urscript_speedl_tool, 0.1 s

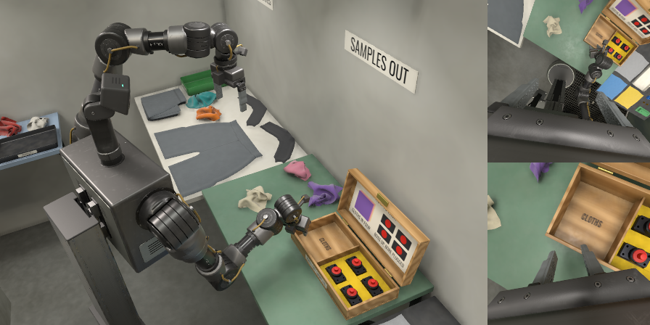R 90 1246 1160, 19 92 35, 87 1 -49, 46. L -107 696 1217, 0 100 0, 65 0 -76, 110. Base. Camera 1376, -6 61 79, 100 9 0

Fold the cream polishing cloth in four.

speedl(in_tool([0.020, -0.062, 0.002, 0.10, 0.13, -0.26]), a=5) # right
rq_move(139) # right
speedl(in_tool([0.000, 0.000, 0.000, 0.00, 0.00, 0.00]), a=5) # left
rq_move(0) # left
set_base([0.000, 0.000, 0.00])
